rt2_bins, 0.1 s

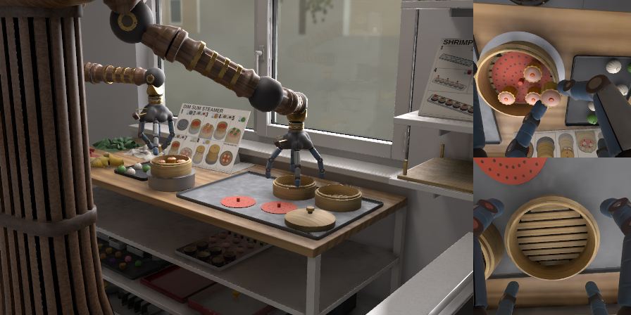R 713 -473 83, -1 0 -100, 86 52 0, 186, tips 0 -103 179, 103 0 179, 0 103 179, -103 0 179. L 552 83 165, 4 4 -100, -62 79 1, 30, tips 0 25 179, 137 0 165, 0 -25 179, -136 0 166. Base. Camera -1127 -1369 670, 82 52 -25, 53 -85 0

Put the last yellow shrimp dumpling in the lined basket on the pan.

0 128 128 128 128 128 128 12 128 128 128 128 128 128 128 128 128 128 128 128 123 112 126 127 128 131 235 128 128 128 127 128 128 128 128 128 128 128 128 128 128 128
